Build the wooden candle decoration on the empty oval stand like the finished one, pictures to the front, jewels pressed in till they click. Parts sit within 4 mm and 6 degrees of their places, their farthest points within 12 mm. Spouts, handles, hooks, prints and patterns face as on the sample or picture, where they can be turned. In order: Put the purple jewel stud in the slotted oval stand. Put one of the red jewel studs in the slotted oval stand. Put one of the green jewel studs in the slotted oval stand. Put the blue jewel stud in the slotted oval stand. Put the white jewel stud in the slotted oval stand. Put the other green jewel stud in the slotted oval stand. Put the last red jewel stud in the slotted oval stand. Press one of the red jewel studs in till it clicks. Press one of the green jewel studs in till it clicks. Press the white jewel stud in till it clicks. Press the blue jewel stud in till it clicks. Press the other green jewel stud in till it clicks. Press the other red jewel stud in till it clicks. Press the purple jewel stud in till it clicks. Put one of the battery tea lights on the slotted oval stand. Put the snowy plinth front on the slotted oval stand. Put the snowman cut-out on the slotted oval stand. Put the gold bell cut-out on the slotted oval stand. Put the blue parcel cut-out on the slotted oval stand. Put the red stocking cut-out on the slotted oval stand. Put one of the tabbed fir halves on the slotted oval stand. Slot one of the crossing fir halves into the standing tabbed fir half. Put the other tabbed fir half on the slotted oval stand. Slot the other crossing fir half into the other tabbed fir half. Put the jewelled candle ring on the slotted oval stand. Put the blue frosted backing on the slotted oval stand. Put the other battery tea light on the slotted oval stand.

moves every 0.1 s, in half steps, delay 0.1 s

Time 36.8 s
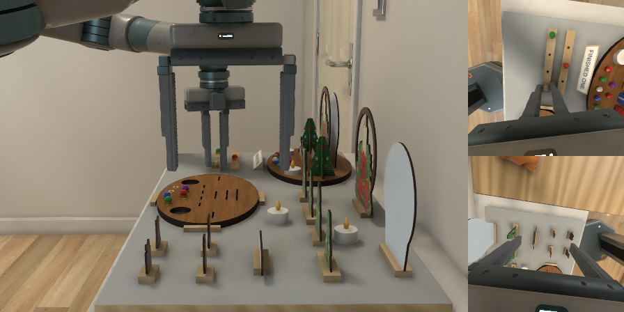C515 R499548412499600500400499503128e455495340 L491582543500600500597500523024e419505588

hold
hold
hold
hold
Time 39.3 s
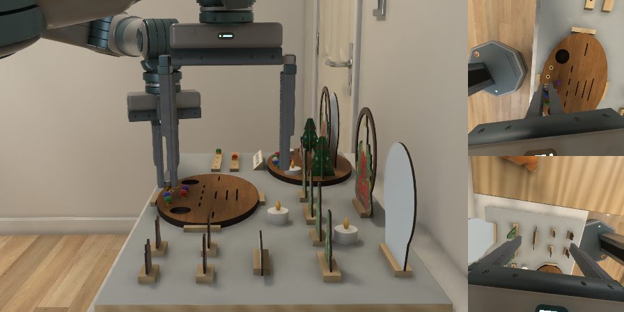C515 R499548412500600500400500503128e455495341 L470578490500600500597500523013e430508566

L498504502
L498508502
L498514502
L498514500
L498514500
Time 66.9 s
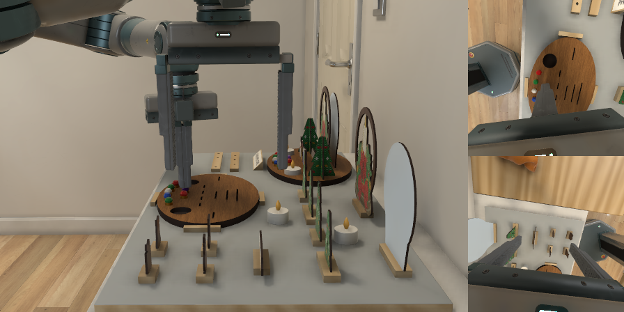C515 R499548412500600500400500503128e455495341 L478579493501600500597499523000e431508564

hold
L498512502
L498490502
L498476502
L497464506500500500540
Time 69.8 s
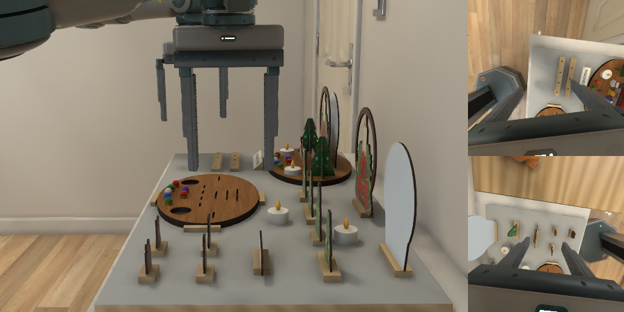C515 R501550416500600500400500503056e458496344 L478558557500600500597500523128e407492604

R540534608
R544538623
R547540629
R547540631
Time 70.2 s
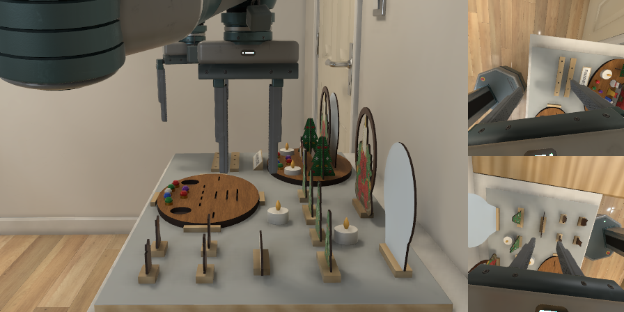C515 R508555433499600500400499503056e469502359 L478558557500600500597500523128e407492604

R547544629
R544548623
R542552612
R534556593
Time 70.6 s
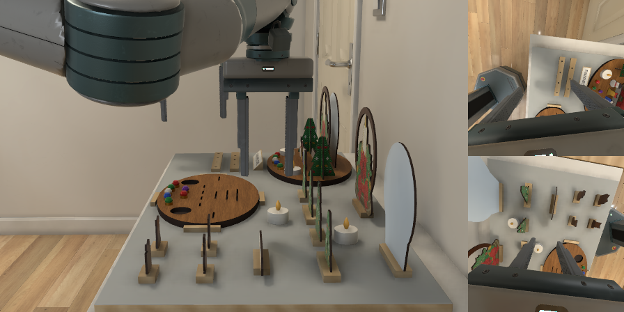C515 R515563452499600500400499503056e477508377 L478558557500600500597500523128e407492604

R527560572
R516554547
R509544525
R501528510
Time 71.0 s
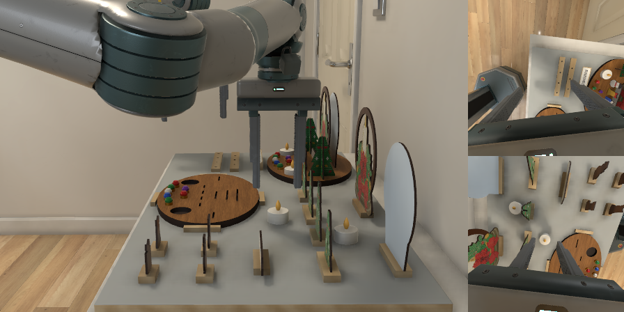C515 R519571461499600500400499503056e479512386 L478558557500600500597500523128e407492604

hold
R498502502500500498500
hold
hold
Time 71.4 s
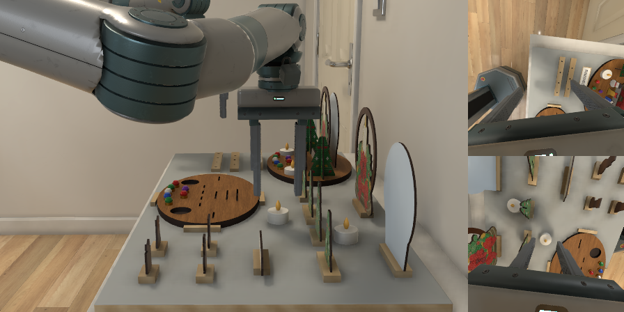C515 R519573462500600500400500503056e479513387 L478558557500600500597500523128e407492604

R500506500
R500516500
R500534500
R500544500
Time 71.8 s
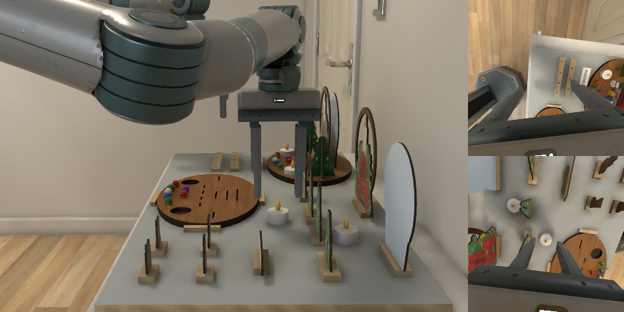C515 R519575462500600500400500503056e479514387 L478558557500600500597500523128e407492604

R498546500
R498538500
R498524500
hold
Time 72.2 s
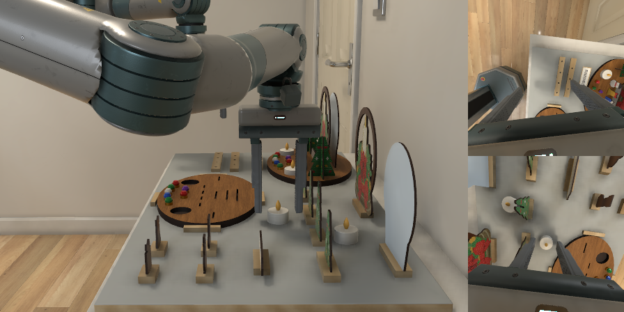C515 R519582462500600500400500503056e478517387 L478558557500600500597500523128e407492604

hold
R498500500500500500495
hold
R498498500500500500495
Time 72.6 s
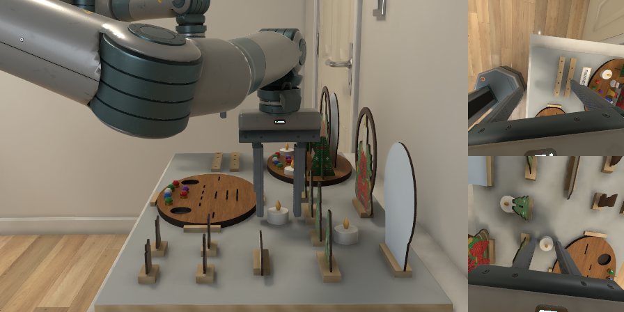C515 R519583461500600500400500503051e478517387 L478558557500600500597500523128e407492604

hold
R498498500500500498495
hold
R496498499500500500495
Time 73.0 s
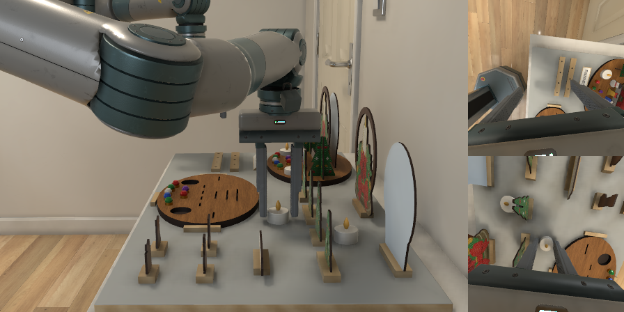C515 R519583462501600500400501503040e478517387 L478558557500600500597500523128e407492604

R496498499500500500500
R498496500500500500495
hold
R498496500500500500495
R498488500
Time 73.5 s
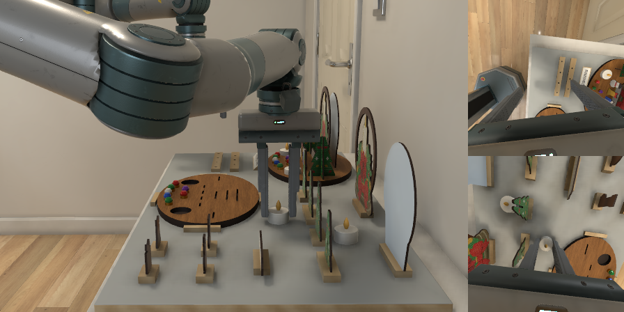C515 R519583461500600500400500503034e478517387 L478558557500600500597500523128e407492604

R496478501
R493462507
R484450516
R464444540
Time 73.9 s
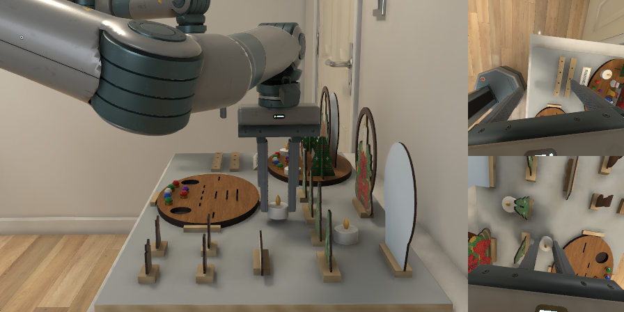C515 R519579462500600500400500503034e478515387 L478558557500600500597500523128e407492604

R443446567
R423458593
R411470607
R404482612
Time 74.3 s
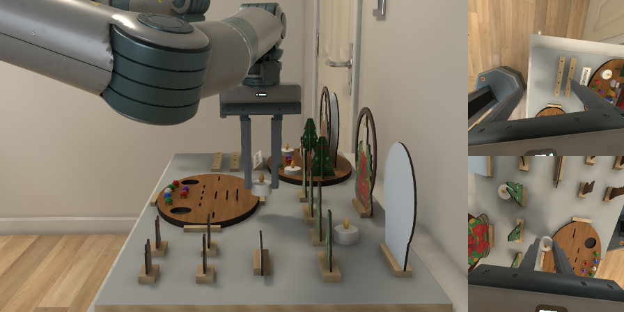C515 R509572474501600500400501503034e481515394 L478558557500600500597500523128e407492604

R402488616
R400492616e516494595
R400494616e515488603
R402500614
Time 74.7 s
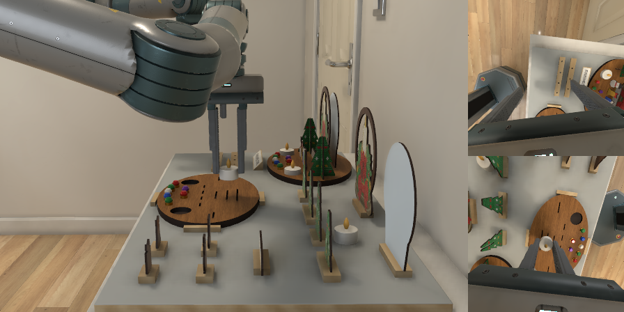C515 R495571491501600500400501503034e483515408 L478558557500600500597500523128e407492604

R405508608
R417520596
R431530580
R452536554
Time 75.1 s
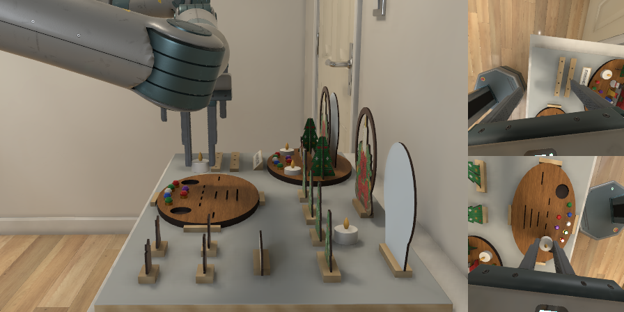C515 R482573507500600500400500503034e482517423 L478558558500600500597500523128e407492604

R472536531
hold
R496512503
R498504500
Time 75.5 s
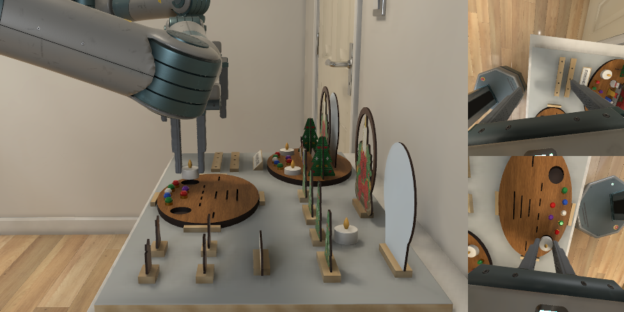C515 R479577511500600500400500503034e481519426 L478558557500600500597500523128e407492604

hold
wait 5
R501498496
hold
hold
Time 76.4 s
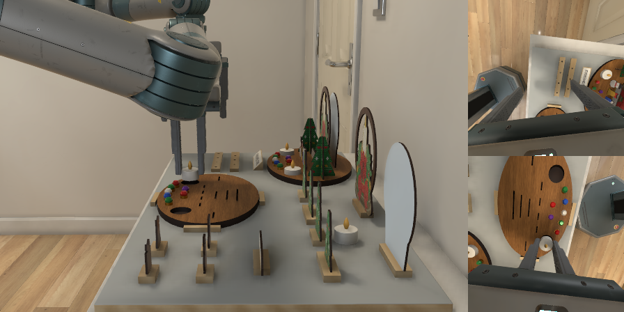C515 R479578511500600500400500503034e481520426 L478558558500600500597500523128e407492604

hold
R498498500
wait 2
R496502499500498500500
R496506501
R496510501
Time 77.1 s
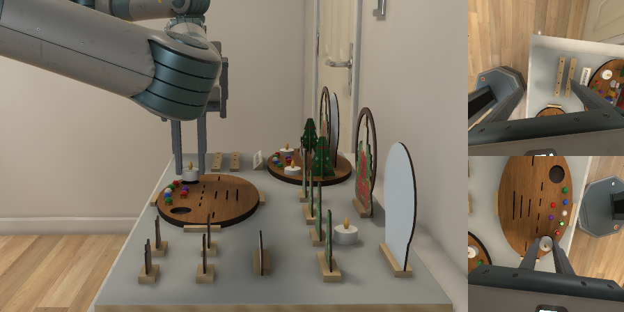C515 R479578511500600500400500503034e481520426 L478558558500600500597500523128e407492604

R496514499
R498516500
R498516498
R498514498
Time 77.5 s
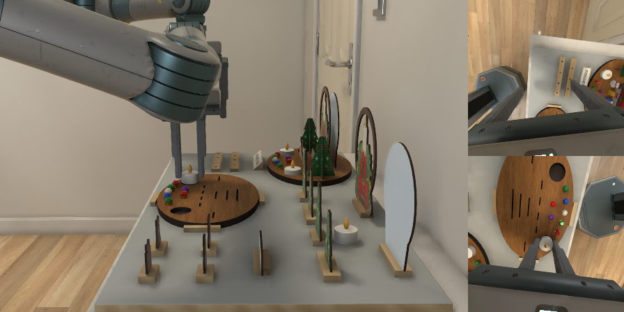C515 R479580511500600500400500502034e481521426 L478558558500600500597500523128e407492604

R498510500
R498506500
hold
hold
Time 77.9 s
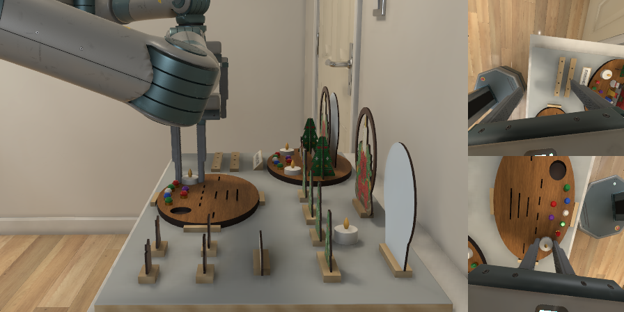C515 R479582511500600500400500502034e480522426 L478558557500600500597500523128e407492604

R498500500500500500510
R498500500500500500508
hold
hold
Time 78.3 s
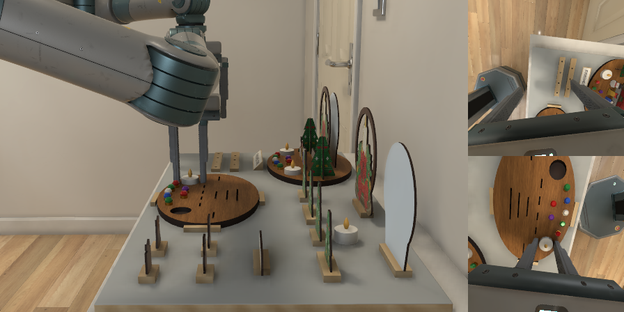C515 R479582511500600500400500502042e480522426 L478558558500600500597500523128e407492604

R498492498
R498482498
R501466490
R507448475
R517440446500500500495
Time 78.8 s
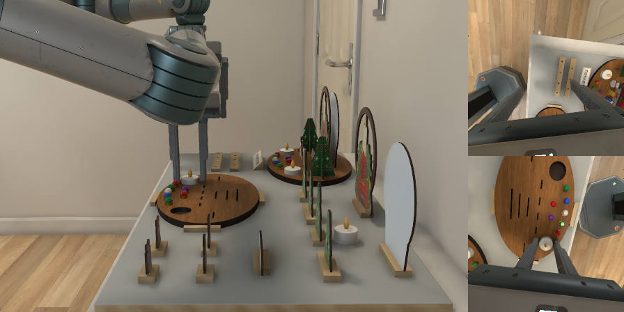C515 R479580510500600500400500502042e481520425 L478558558500600500597500523128e407492604

R528444413
R538458384500500500495
R544472367
R545482359500500500495
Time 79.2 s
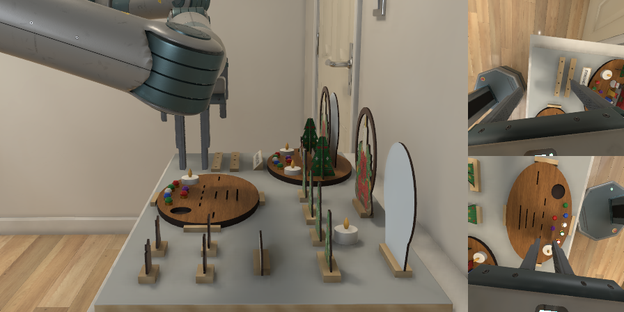C515 R483572498500600500400500502032e483515411 L478558558500600500597500523128e407492604

R547488357
R547490357500500500495
R548492355
R548492355498500500496
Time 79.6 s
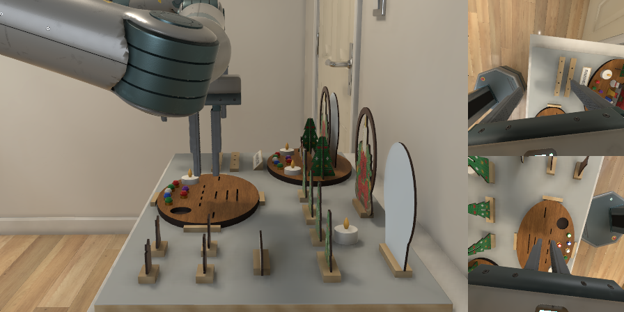C515 R491570477500600501400500502022e480512390 L478558557500600500597500523128e407492604

R548492355
R547494357
R547494357
R547494357
